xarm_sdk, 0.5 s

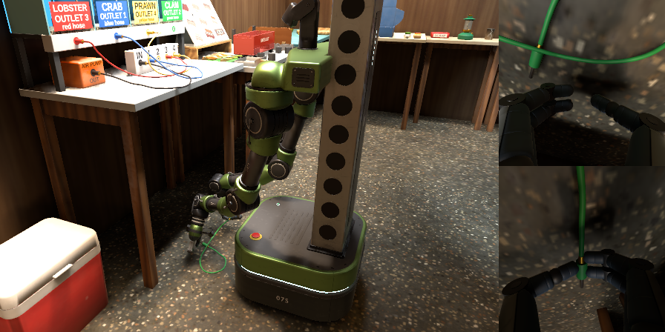R 439 -228 48, 9 -21 -97, 99 -8 11, 6, tips 0 -13 125, 12 10 130, -12 11 130. L 497 53 38, 22 -6 -97, -21 97 -11, 22, tips 0 20 129, 12 -19 131, -12 -19 131. Base. Camera -285 1239 1108, 35 -84 -42, -92 -39 1
right.set_servo_cartesian([438.6, -228.0, 47.9, 173.5, 11.8, 84.2])
right.set_gripper_position(42)
right.move_thumb(0.0, -12.6, 125.3)
right.move_index(11.5, 10.2, 130.1)
right.move_middle(-11.5, 11.4, 130.1)
left.set_servo_cartesian([496.7, 53.2, 38.4, -173.8, 11.7, -166.3])
left.set_gripper_position(150)
left.move_thumb(0.0, 20.3, 129.4)
left.move_index(11.5, -19.2, 130.6)
left.move_middle(-11.5, -18.9, 130.7)
base.move(0.0, 0.0, 0.0)

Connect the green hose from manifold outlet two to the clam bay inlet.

right.set_servo_cartesian([428.8, -228.1, 49.0, 173.9, 7.3, 87.2])
right.set_gripper_position(0)
right.move_thumb(0.0, 0.3, 117.6)
right.move_index(11.5, -2.9, 122.0)
right.move_middle(-11.5, -2.6, 121.7)
left.set_servo_cartesian([500.0, 36.7, 37.9, -173.1, 12.2, -170.8])
left.set_gripper_position(153)
left.move_thumb(0.0, 20.5, 129.4)
left.move_index(11.5, -18.7, 130.2)
left.move_middle(-11.5, -18.8, 130.4)
